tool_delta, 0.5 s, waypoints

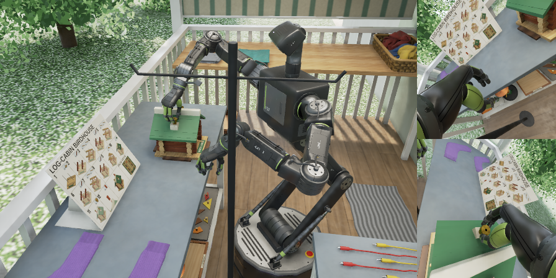R -177 743 1385, 2 100 -2, -68 0 -74, 19, tips 14 30 124, 23 62 125, 5 64 125, -10 43 56, -22 42 51. L -12 811 1067, -1 100 -4, 99 1 -16, 37, tips 15 -21 124, 24 -73 125, 7 -73 125, -10 -40 66, -21 -39 60. Base. Camera 942, -1 53 85, 100 3 0

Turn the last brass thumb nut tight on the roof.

R500500501500500607485t503519494i499492497m500490496r500500500l500500500 L500500500500500500499t500500500i500500500r500500499l500500500 B500500500
